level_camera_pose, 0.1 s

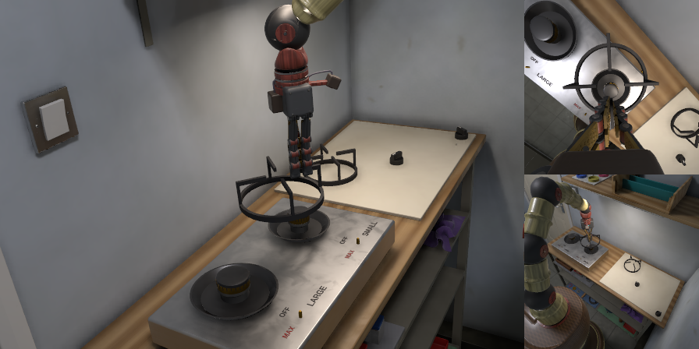R 30 482 1025, 1 100 1, -24 -1 97, 5. Base. Camera 699, -4 43 90, 100 10 0
R507620506501600501476499597005 B500500500

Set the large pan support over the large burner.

R501619494500600500476500597000
